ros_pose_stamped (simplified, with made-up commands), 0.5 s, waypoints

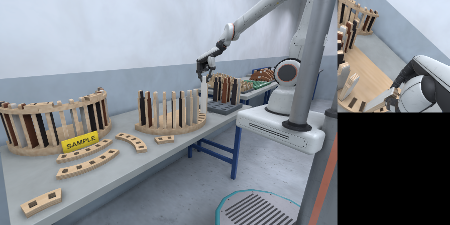R 498 110 255, 1 -1 -100, 90 43 1, 6, tips 21 47 175, 22 86 177, 10 63 89, -14 60 79, -31 60 72. Base. Camera -341 849 402, 83 -47 -31, -50 -87 -2
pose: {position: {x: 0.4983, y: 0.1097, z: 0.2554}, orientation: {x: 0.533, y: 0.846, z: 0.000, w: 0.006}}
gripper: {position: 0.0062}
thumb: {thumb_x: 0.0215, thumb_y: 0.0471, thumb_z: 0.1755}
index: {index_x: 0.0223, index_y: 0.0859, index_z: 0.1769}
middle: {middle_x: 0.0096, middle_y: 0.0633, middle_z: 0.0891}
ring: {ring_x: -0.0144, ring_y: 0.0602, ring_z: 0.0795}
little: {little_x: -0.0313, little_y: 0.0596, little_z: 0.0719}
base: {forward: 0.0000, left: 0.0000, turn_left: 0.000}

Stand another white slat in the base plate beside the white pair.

pose: {position: {x: 0.4809, y: 0.1472, z: 0.2546}, orientation: {x: 0.521, y: 0.854, z: 0.002, w: 0.001}}
gripper: {position: 0.0000}
thumb: {thumb_x: 0.0244, thumb_y: 0.0714, thumb_z: 0.1670}
index: {index_x: 0.0263, index_y: 0.0620, index_z: 0.1676}
middle: {middle_x: 0.0096, middle_y: 0.0633, middle_z: 0.0890}
ring: {ring_x: -0.0147, ring_y: 0.0606, ring_z: 0.0793}
little: {little_x: -0.0307, little_y: 0.0595, little_z: 0.0717}
base: {forward: 0.0000, left: 0.0003, turn_left: 0.000}
